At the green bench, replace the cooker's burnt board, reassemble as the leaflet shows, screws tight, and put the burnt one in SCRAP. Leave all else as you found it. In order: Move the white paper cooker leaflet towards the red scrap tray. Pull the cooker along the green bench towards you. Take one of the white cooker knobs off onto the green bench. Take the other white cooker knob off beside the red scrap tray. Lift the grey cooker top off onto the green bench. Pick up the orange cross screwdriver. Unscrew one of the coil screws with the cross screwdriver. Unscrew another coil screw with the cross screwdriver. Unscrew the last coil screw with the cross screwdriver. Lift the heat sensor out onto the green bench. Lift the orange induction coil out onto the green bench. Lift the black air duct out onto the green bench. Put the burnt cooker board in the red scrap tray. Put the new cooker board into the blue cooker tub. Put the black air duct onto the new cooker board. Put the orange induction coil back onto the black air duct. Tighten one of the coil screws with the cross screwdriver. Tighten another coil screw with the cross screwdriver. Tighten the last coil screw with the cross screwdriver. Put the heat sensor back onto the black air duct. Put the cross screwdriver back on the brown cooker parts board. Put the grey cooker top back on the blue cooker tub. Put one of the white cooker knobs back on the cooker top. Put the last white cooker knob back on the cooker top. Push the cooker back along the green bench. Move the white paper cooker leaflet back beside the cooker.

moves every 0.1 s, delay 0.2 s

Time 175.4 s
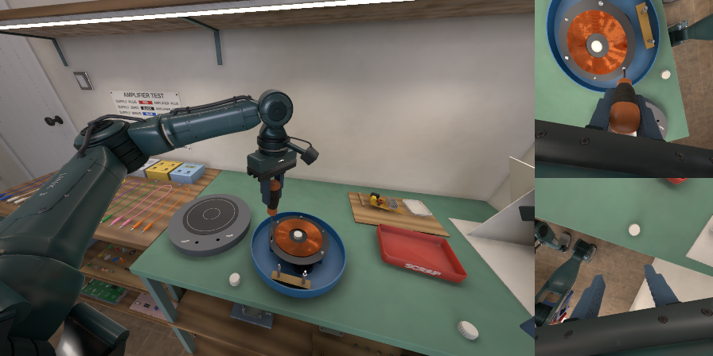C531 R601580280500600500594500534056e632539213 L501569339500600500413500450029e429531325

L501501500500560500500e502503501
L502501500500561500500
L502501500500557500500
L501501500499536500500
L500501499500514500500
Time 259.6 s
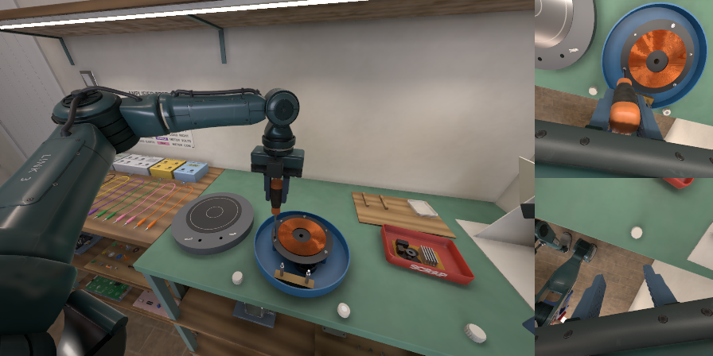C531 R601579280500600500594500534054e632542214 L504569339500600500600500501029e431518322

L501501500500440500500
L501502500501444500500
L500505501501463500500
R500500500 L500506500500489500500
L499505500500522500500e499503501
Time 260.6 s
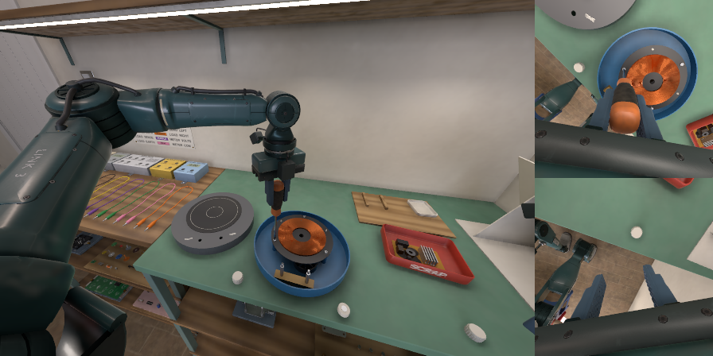C531 R601579280500600500594500534054e632542214 L504570339500600500597500523029e431517322

L499504501499562500500e499509503
L499504501500562500500e499509503
L499504501500562500500e499509503
L499504502500562500500e499510503
L500504502499561500500e500510503
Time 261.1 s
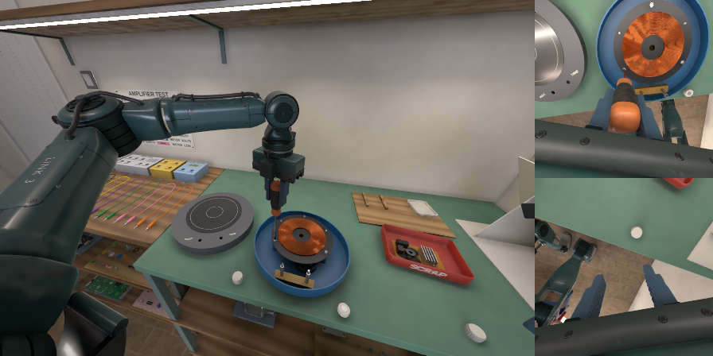C531 R601579280500600500594500534054e632542214 L504570339500600500565500424029e430522323

L500504502499562500500e499508502
L501504501500562500500
L501504501500562500500
L501504501499561500500
L501504502499562499500e500508502
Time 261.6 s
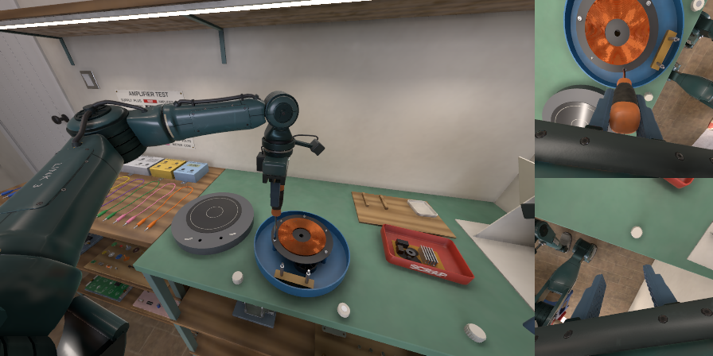C531 R601579280500600500594500534054e632542214 L504570339499600500463500407029e431525325

L501504501499561499500e499505501
L501504500499561499500
L502504500499562500500
L502504500499562500500
L501504500499561500500e500506501
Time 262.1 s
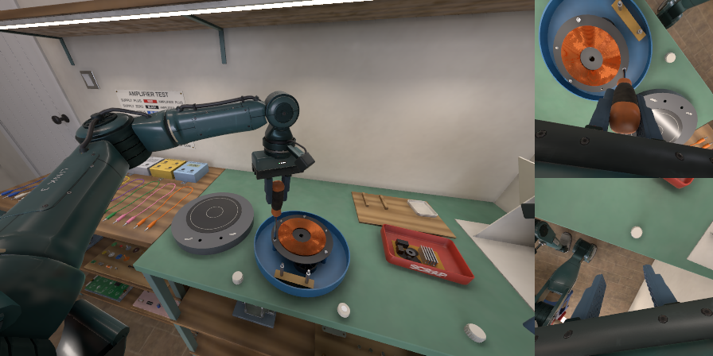C531 R601579280500600500594500534054e632542214 L504570340499600500400500490029e432529326

L501504499499558499500e500505501
L500504499499538499500e500505501
Le498502500
hold
hold
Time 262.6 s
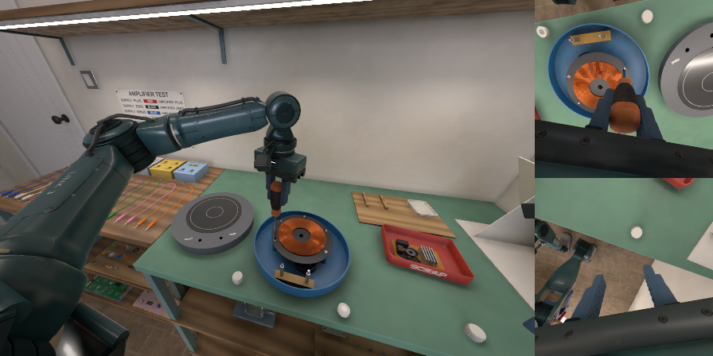C531 R601579280500600500594500534054e632542214 L504570340500600500421500561029e432530326

L501499500
L500496500500497500500
L500495500500477500500
L499496500500454500500
L499498501500442500500
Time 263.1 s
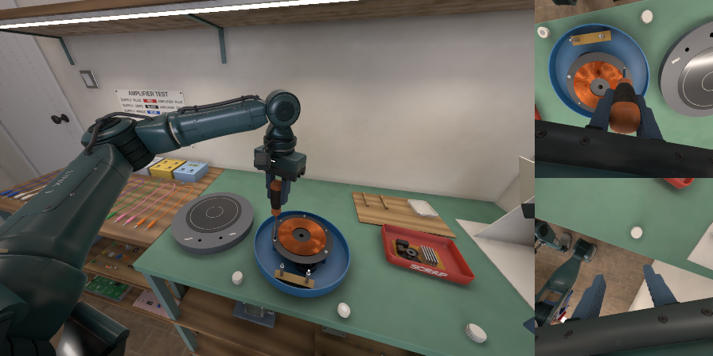C531 R601579280500600500594501534054e632542214 L504569339500600500414500551029e432529326

L499500501501440500500e498493498
L499500500501441500500
L499499499500440500500
L499500499500439500500e498493498
L499500500500438500500
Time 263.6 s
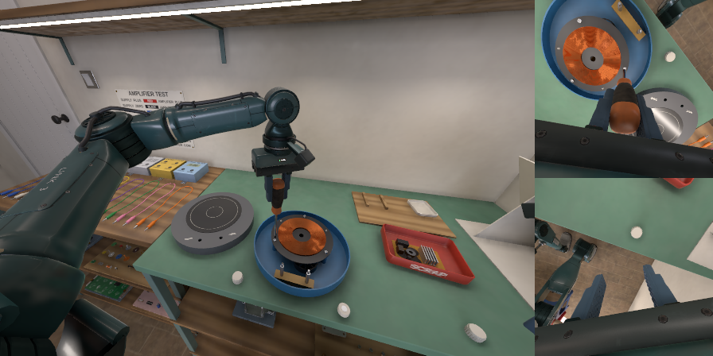C531 R601579280500600500594500534054e632542214 L504569339500600500413500450029e431527325

L499499499500440500500e498491497
L499500499500440500500
L499500499501440500500
L500500499501439500500e499493498
L500500499500440500500
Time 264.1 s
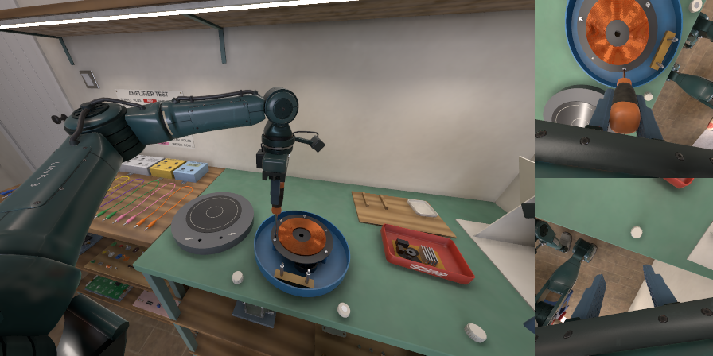C531 R601579280500600500594500534054e632541214 L503569339500600500505500400029e430523324

L501499499500439500500e500490497
L500500499500439500500
L501499499501440500500e500490496
L501500499500440500500
L501500499500440500500e501489496
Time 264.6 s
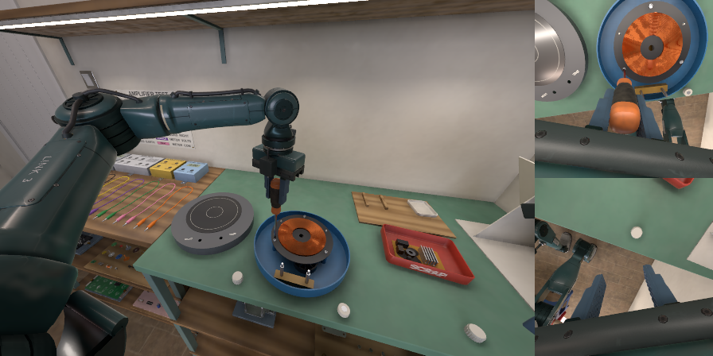C531 R601579280500600500594500534054e632542214 L504569339500600500591500459029e431519322

L501500500500440500500
L501500500501439500500
L501501500501439500500e501490496
L501501500501444500500
L501500500500464500500
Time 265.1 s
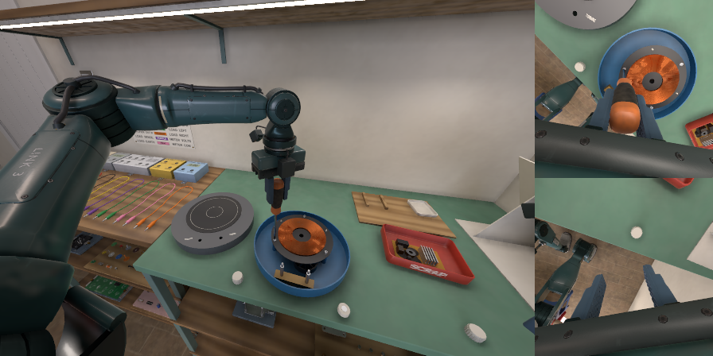C531 R601579280500600500594500534054e632542214 L504569338500600500579500562029e431514320

L500500500500486500500
hold
hold
L500504500500500500500
L500507500500504500500
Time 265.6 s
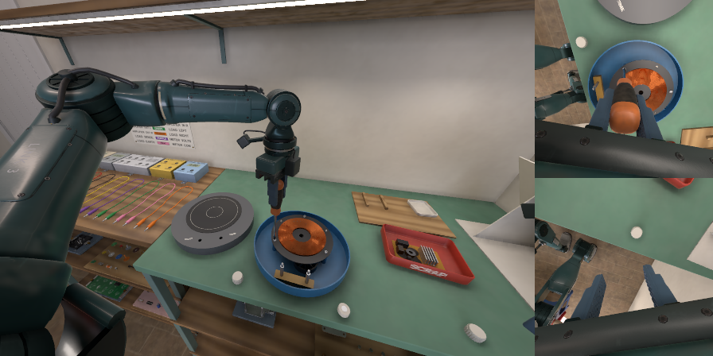C531 R601579280500600500594500534054e632542214 L504569339500600500555500583029e432512320

L500506500500524500500
L499504500499546500500e498508503
L498504500499558500500e498509503
L498504500499561500500e497511504
L499504500499561500500e498511504
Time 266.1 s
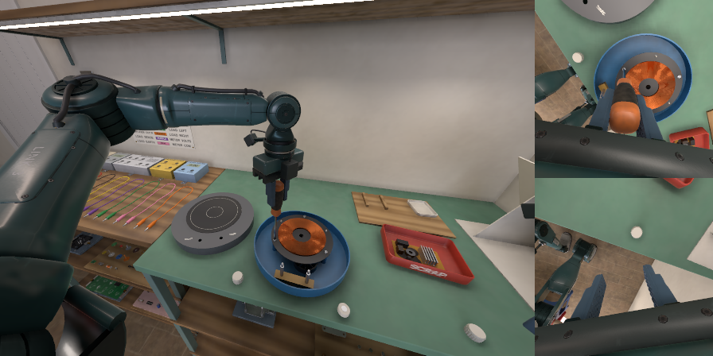C531 R601579280500600500594500534054e632542214 L504570339500600500585500553029e432514321

L499504501499561500500e499511504
L499504501499562500500e499512504
L499504501500562500500e498510503
L499504501500561500500e499510503
L500504501500561500500e499510503
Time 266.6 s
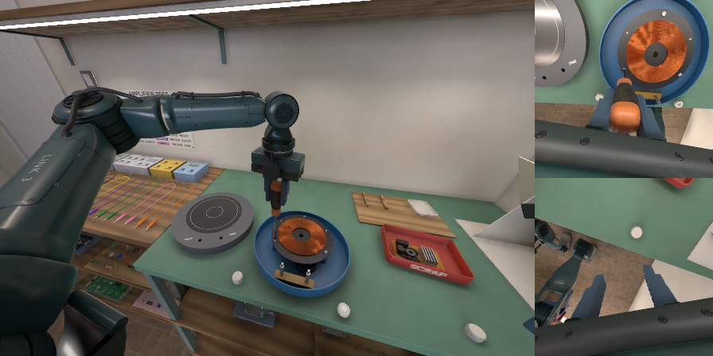C531 R601579280500600500594500534054e632542214 L504570339500600500580500440029e430520323

L500504502499561500500e500509503
L500504502499561500500e500509503
L500504502499561500500e501510503
L500504501500561499500e500508502
L501504501500560499500
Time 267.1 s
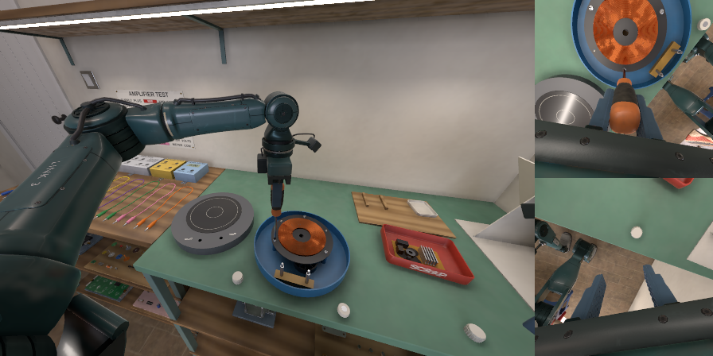C531 R601579280500600500594500534054e632542214 L504571339500600500483500401029e431524324

L501504501499561500500
L502504501499561500500
L501504500499561500500e500508502
L501504500499561499500e500505501
L501504500499560499500e500505501
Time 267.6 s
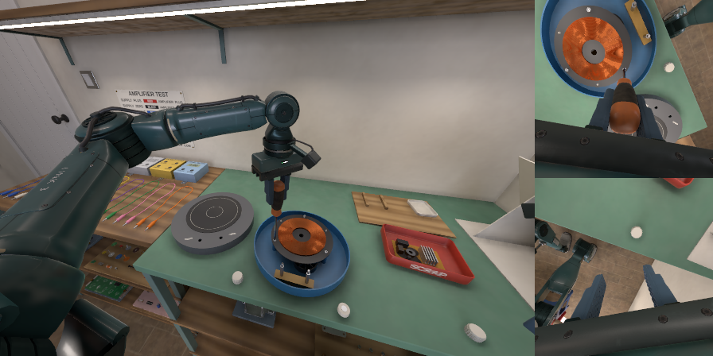C531 R601579280500600500594500534054e632542214 L504571340499600500405500470029e432528325

L502504500499561500500e502507502
L502503499500558500500e501507502
L501499499500537500500
L500496500500511499500
L500495500500479499500
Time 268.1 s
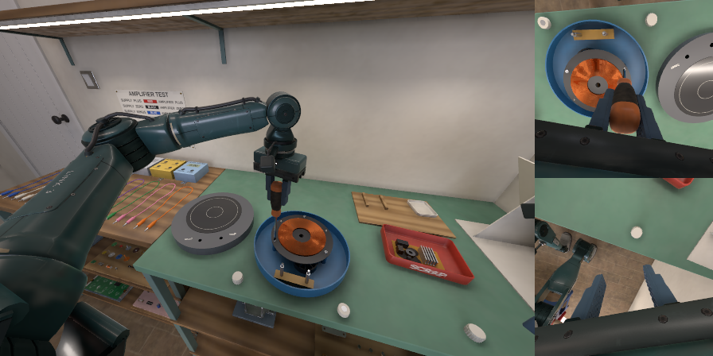C531 R601579280500600500594500534054e632542214 L504571339499600500418499557029e432530326

L499496501500454500500e499493498
L499498501500442500500e499492498
L499499500500440500500
L499500499500439500500
L499501500500440500500e498493498
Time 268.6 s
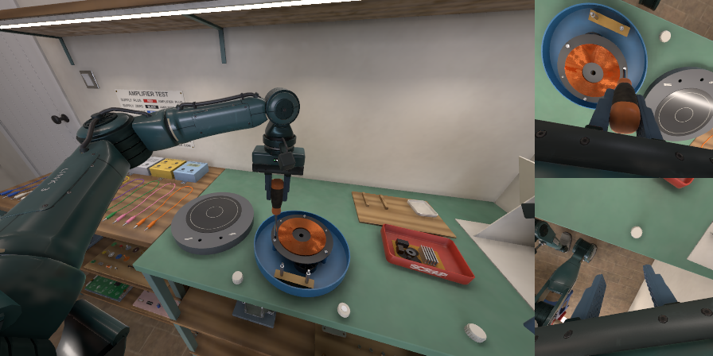C531 R601579280500600500594501534054e632542214 L504569340500600500400500501029e432528325

L499500500501440500500
L498499500501439500500
L499500499500441500500e499494498
L499500499500440500500
L500499499500440500500e500490497
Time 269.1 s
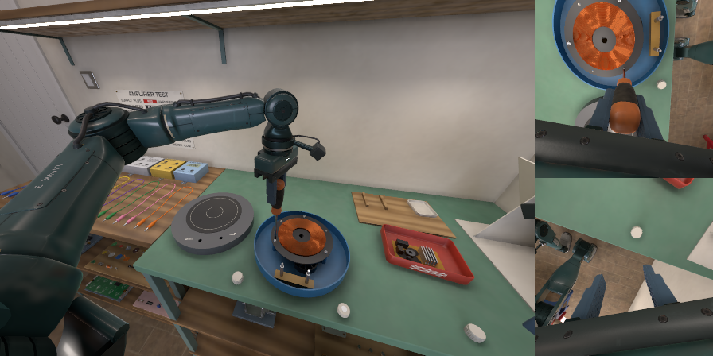C531 R601579280500600500594500534054e632542214 L504569340500600501453501412029e431525324

L500499499500440500500
L500499499500439500500
L500500499500439500500e500491497
L501500499501440500500
L501500498501440500500
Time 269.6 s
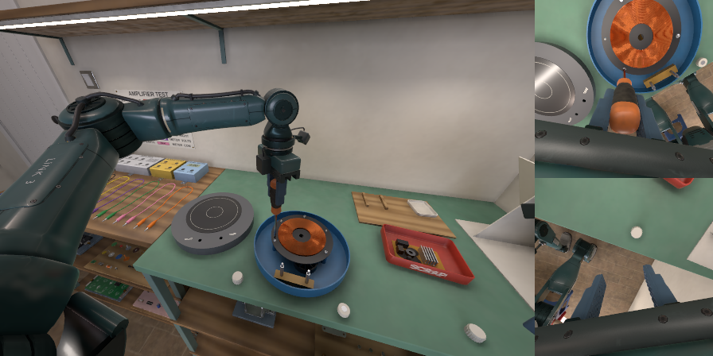C531 R601579280500600500594500534054e632542214 L503569339500600500565500424029e430520323

L501500499500440500500e501491497
L501500500500439500500
L501500500500439500500
L501500500501440500500e501489495
L501500500501440500500
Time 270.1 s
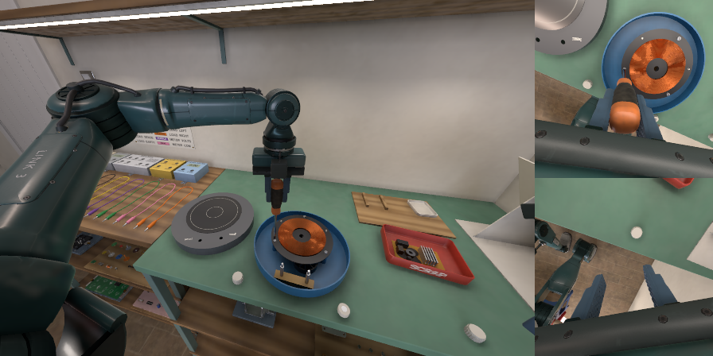C531 R601579280500600500594500534054e632542214 L504569339500600500599500512029e431516322

L501501500501444500500
L500505500500464500500
L500507500500490500500
L499505500500522500500e499503501
L499504499500546500500e499507503
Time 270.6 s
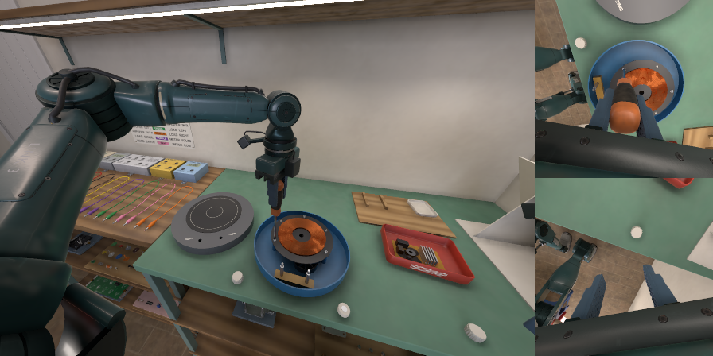C531 R601579280500600500594500534054e632542214 L504570339500600500557500582029e432513320

L499504500499558500500e498510504
L499504500499561500500e498511504
L498504501499562500500e498511504
L498504501499562500500e497512504
L499504501499562500500e498511504
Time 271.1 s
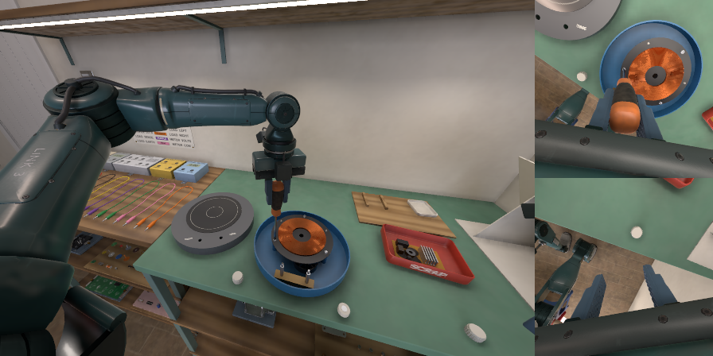C531 R601579280500600500594500534054e632542214 L504570339500600500600500501029e431516322

L499504501500561500500e499511504
L499504501500561500500e499510503
L499504501500562500500e499510503
L500504502499561500500e500510503
L500503502499562500500e500509503
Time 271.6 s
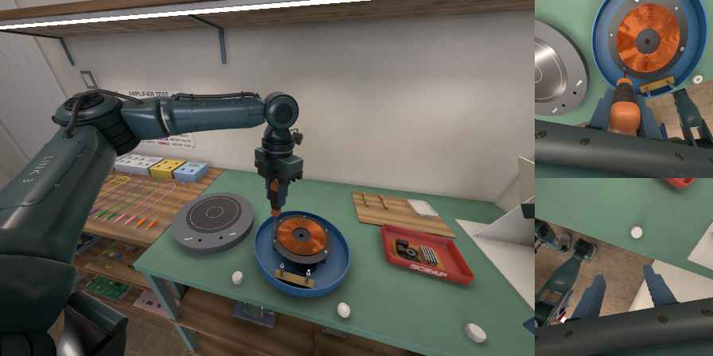C531 R601579280500600500594500534054e632542214 L503570339500600500547500412029e430521323

L500503502499561500500
L501503501500562500500
L501503501500562499500e500508502
L501503501499562499500
L501503501499561500500
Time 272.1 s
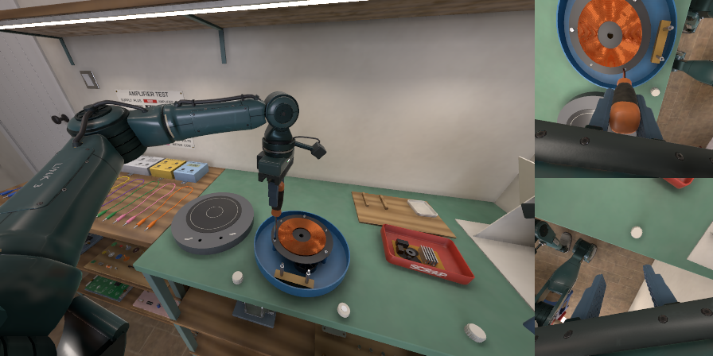C531 R601579280500600500594500534054e632542214 L504571339500600500443500418029e431525324

L502503500499563500500e500507502
L501503500499562500500
L501503500499560499500
L500500500500486500500e499497499
hold
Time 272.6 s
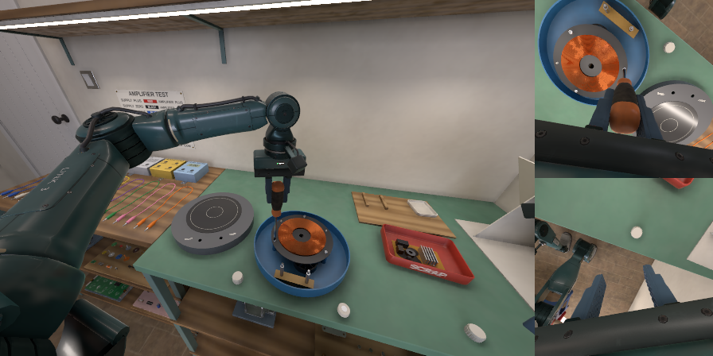C531 R601579280500600500594500534054e632542214 L504571340500600500400500499029e432527325

hold
hold
hold
L500501500500512500500
L500502500499526500500
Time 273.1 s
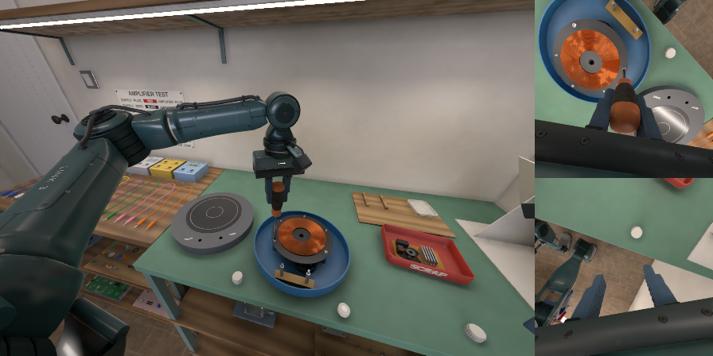C531 R601579280500600500594500534054e632542214 L504571340499600500403499477029e432526325

L500502501499533500500
L500503501499532499500
L500503500500522500500
L500503500500509500500
L500502500500499500500
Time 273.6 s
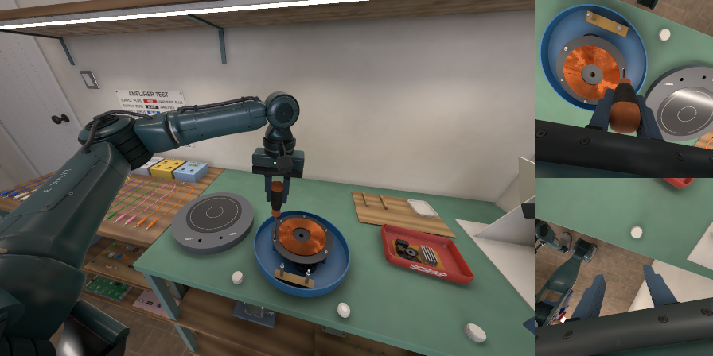C531 R601579280500600500594500534054e632542214 L504571340500600500402500522029e432529326

L499500500500494500500
L500500500500494500500
L500499500
L500495500
L500490500
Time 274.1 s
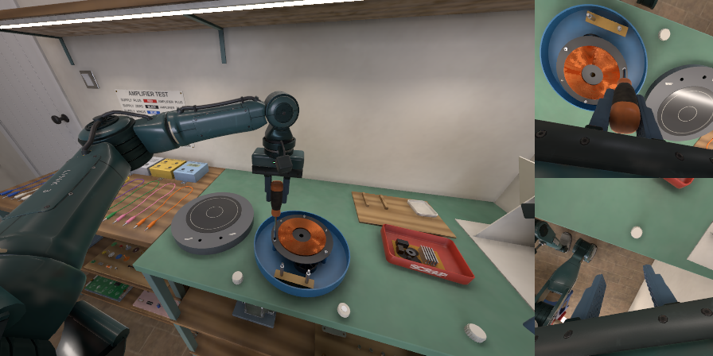C531 R601579280500600500594500534054e632542214 L504571340500600500401500516029e432529325

L500486500
L501486501500496500500e502490498
L505489504500477500500e505489498
L508493508501457500500e509490499
L510497510501446500500e511493500
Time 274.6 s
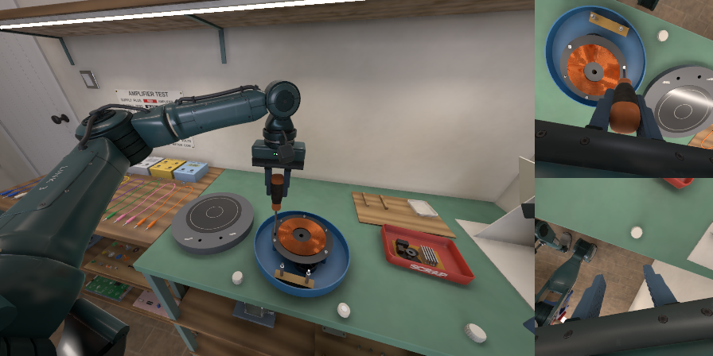C531 R601579280500600500594500534054e632542214 L504565340500600500401500510029e432526325

L511498511500442500500e513493500
R500500500 L511498511500441500500e513492499
L511498511501441500500e513492499
L511498510501441500500e513492499
L511498510501442500500e513493499
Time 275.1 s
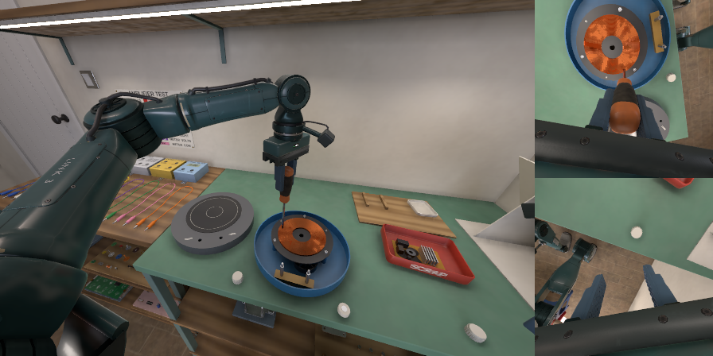C531 R601579280500600500594500534054e632541214 L510563346500600500446500416029e439521325

L510498511500442500500e513493498
L511498511500441500500e514492497
L511498511501441500500
L511498511501441500500
L511498511501441500500
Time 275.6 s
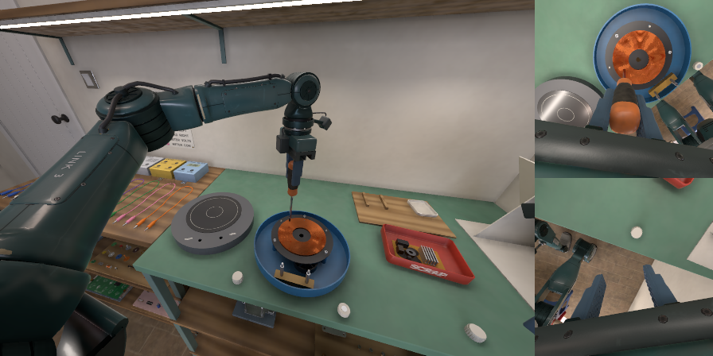C531 R601579280500600500594500534054e632542214 L516562352500600500547500412029e447517324

L511499511501441500500e516495497
L510499510501442500500e516493496
L510498510501441500500e517494496
L511498511500441500500e518496495
L511498511501442500500e519498496
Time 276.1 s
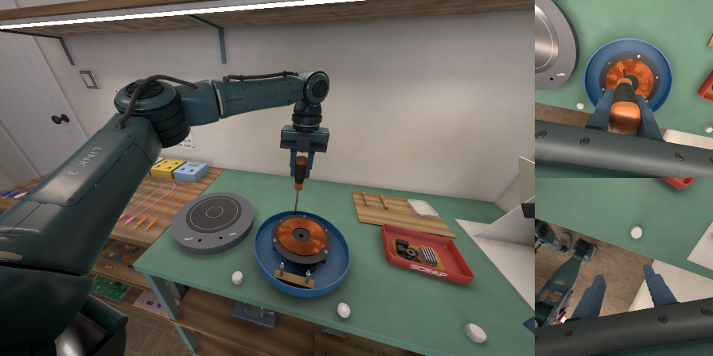C531 R601579280500600500594500534054e632542214 L521562358500600500600500499029e456515322

L511498511501441500500e519498495
L511498510501441500500e520499495
L511498511501440500500e521500494
L510498510501444500500e521502494
L506499506501465500500
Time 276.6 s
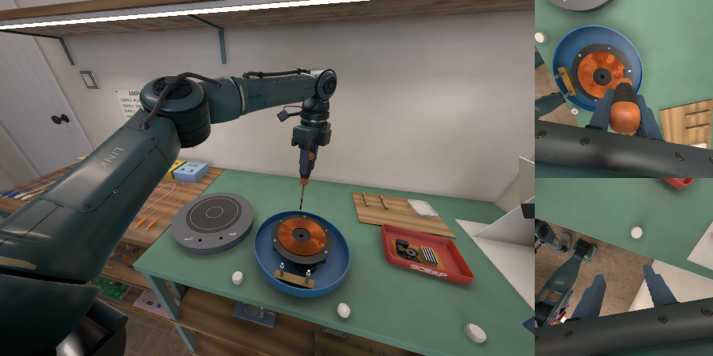C531 R601579280500600500594500534054e632542214 L527561363500600500549500587029e467515320

L502499502501487500500
hold
hold
L504514499
L507525498
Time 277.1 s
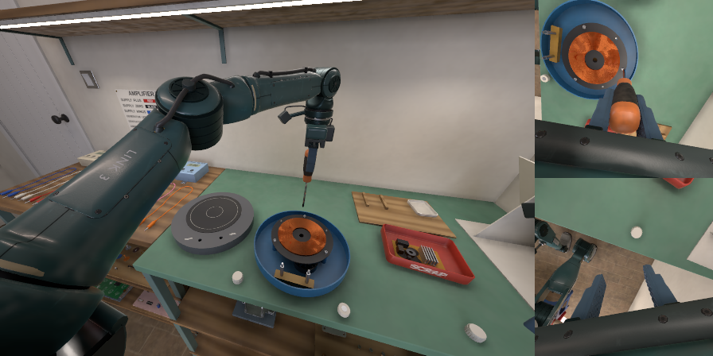C531 R601579280500600500594500534054e632541214 L529560365500600500520500598029e470515319

L505525498
L502515499500504500500
L499509499499524500500
L499507499499546500500e496504503
L499507499499559500500e496504503
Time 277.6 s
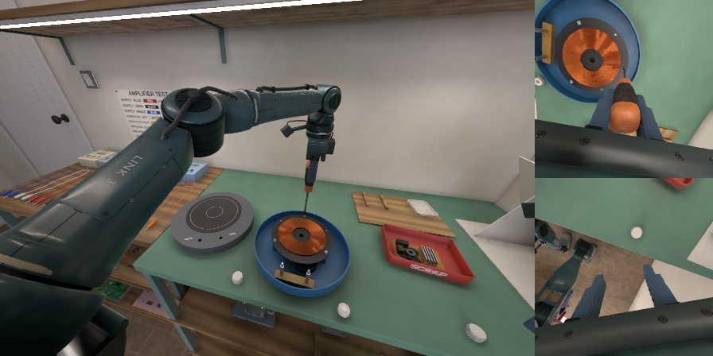C531 R601579280500600500594500534054e632542214 L531569364500600501532499595029e470519321

L499507499499561500500e497506504
L499507500498562501500e498507502
L499507500498561501500e499508503
L499507500499561501500e498507503
L498507500499560501500e497506503
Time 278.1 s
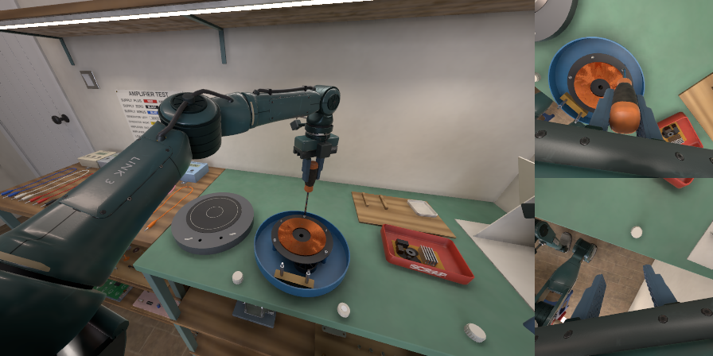C531 R601579280500600500594500534054e632542214 L530569364500600501599499517029e468520322

L498507501499561501500e498505502
L498507501499561501500
L498507502499561501500
L499507502499561501500
L499507502499562501500e501506501
